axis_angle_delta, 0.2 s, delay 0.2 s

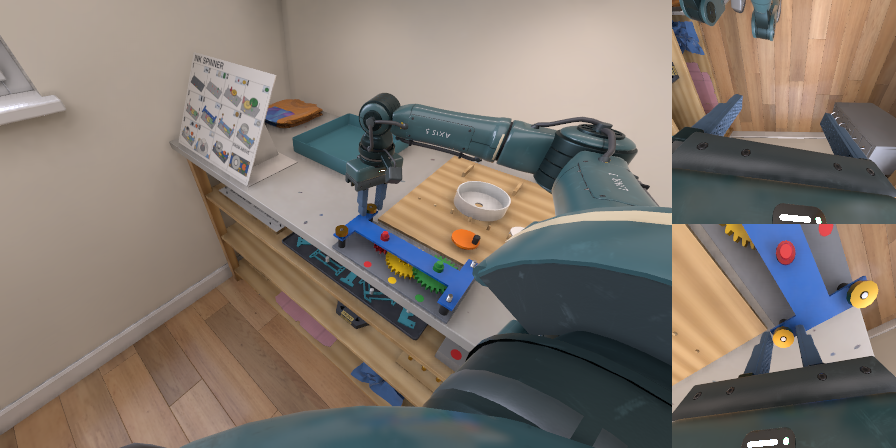R 456 -407 59, -1 0 -100, 12 99 0, 33. L 289 269 150, 0 0 -100, 0 100 0, 110. Base. Head -36 42. Camera 97 -49 455, 60 -44 -67, -59 -81 0

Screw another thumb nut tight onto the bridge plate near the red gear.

right position: 0.0 0.0 0.0; rotation: -0.02 0.00 -1.00 2.9; gripper: 1.4
left position: 0.0 0.0 0.0
base: 0.0 0.0 0.0
